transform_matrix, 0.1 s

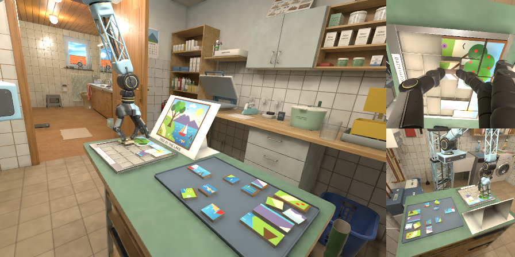R 624 71 59, -1 0 -100, 97 -22 -1, 24, tips 0 -25 176, 30 106 171, 0 22 178, -30 98 175. Base. Camera 30 -651 363, 84 48 -26, 51 -85 8
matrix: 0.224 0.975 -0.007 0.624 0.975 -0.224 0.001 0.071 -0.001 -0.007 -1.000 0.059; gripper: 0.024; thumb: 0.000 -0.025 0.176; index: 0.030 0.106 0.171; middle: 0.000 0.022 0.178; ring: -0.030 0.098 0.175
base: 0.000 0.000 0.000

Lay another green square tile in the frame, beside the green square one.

matrix: 0.243 0.970 -0.002 0.628 0.970 -0.243 0.003 0.075 0.002 -0.002 -1.000 0.059; gripper: 0.009; thumb: 0.000 -0.017 0.173; index: 0.030 0.108 0.170; middle: 0.000 0.010 0.174
